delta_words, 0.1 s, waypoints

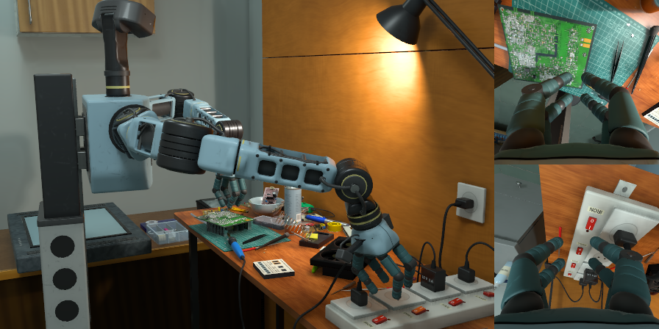R 261 405 996, 36 93 11, -59 14 79, 37, tips 19 -27 131, 19 27 131, -19 27 131, -19 -26 131. L -58 412 1682, 0 100 0, 76 0 -65, 12, tips 19 14 131, 19 -14 131, -19 -14 131, -19 14 131. Base. Camera 517, 0 17 99, 100 1 0

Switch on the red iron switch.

R right 20 down 52 away 4 tipaway 0 open 1t500500500i500500500m500500500r500500500 L right 0 tipaway 0 close 1t500500500i500500500m500500501r500500501 B500500500
